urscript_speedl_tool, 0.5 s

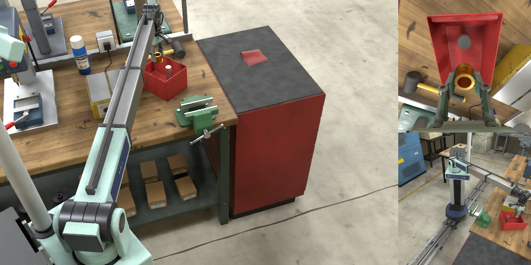R -243 1143 1668, 0 100 0, -64 0 -76, 37. Base. Camera 1315, -3 70 71, 100 4 0

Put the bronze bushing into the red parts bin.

speedl(in_tool([-0.002, 0.002, 0.078, 0.00, 0.02, 0.02]), a=5)
rq_move(182)
set_base([0.000, 0.000, 0.000])
